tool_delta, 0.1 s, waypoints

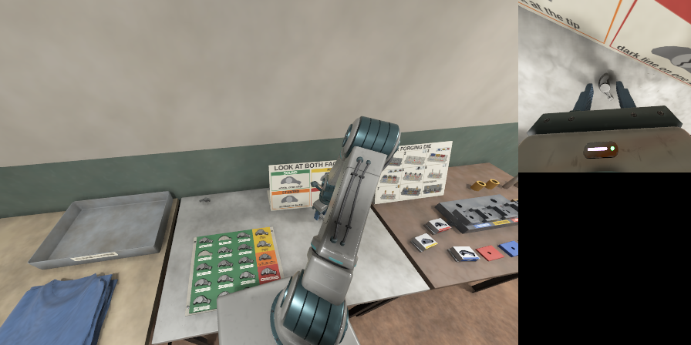R 302 764 511, 0 100 0, 82 0 57, 42. Base. Camera 787, 0 68 73, 100 0 0

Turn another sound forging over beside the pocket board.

R500500504500500499500 B500500500
